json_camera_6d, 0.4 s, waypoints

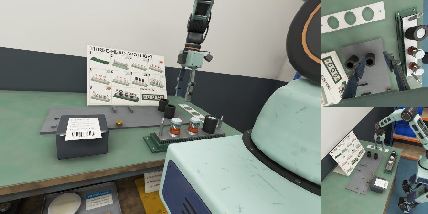R 100 -56 696, -15 94 32, 43 35 -83, 60. Base. Camera 291, 15 -93 -33
{"arm": {"position": [0.100, -0.056, 0.696], "rotation": [0.890, -0.018, 0.455, 0.432, 0.353, -0.830], "gripper": 0.060}, "base": [0.000, 0.000, 0.000]}

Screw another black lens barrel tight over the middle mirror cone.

{"arm": {"position": [0.067, -0.076, 0.737], "rotation": [0.503, -0.212, 0.838, 0.851, 0.289, -0.438], "gripper": 0.060}, "base": [0.000, 0.000, 0.000]}
